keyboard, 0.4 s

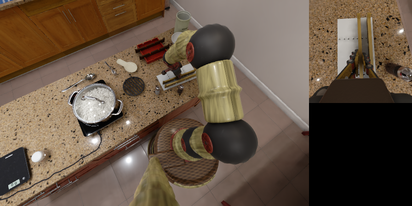R 193 815 540, 37 91 16, 40 0 -92, 10. Base. Camera 853, 0 93 36, 100 0 0

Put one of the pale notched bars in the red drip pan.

> r37 w1 q1 x10
